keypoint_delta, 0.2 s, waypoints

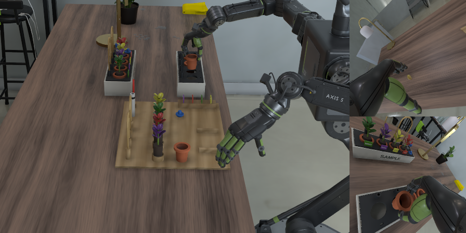R 99 866 2073, 1 100 0, -72 1 70, 49, tips 15 13 124, 24 78 125, 6 76 125, -10 43 56, -22 42 51. L 192 749 1144, -1 100 0, 96 0 28, 96, tips 15 12 123, 21 -106 124, 4 -106 125, -13 -107 122, -28 -104 102. Base. Camera 1008, 1 49 87, 100 -3 0

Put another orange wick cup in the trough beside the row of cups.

R500505511488500512509499491t501514498i499493499m500492498r500500500l500500500 L500500500 B500500500
